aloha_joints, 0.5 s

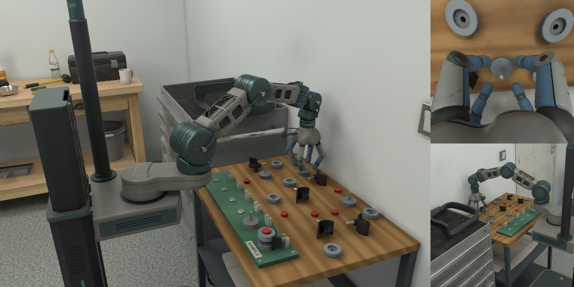R joints 17 -34 54 60 0 66 -24, 707 94 48, 0 0 -100, 76 64 0, 61, tips 0 -40 157, 40 0 157, 0 40 157, -40 0 157. Torso joints 540. Base. Camera -38 -1086 714, 28 88 -39, 95 -31 -3
[0.304, -0.588, 0.949, 1.049, -0.006, 1.146, -0.412, 0.38, 0.000, -0.040, 0.157, 0.040, 0.000, 0.157, 0.000, 0.040, 0.157, -0.040, 0.000, 0.157, 0.540, 0.000, 0.000, 0.000]

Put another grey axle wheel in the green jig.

[0.337, -0.630, 1.009, 1.043, -0.005, 1.090, -0.402, 0.39, 0.000, -0.040, 0.157, 0.040, 0.000, 0.157, 0.000, 0.041, 0.157, -0.041, 0.000, 0.157, 0.541, 0.000, 0.000, 0.000]
